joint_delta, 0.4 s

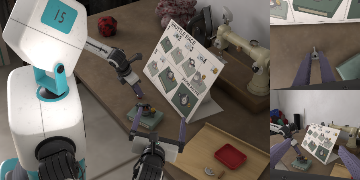R joints 15 42 11 139 -82 61 -7, 390 -107 330, 43 90 -9, 89 -44 -14, 128. L joints 77 78 -90 125 57 -72 -109, 450 372 35, 40 14 -90, 31 -95 0, 20. Torso joints 269. Camera 71 -966 1189, 20 75 -63, 97 -26 0

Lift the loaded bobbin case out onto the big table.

L499502500498504505498512
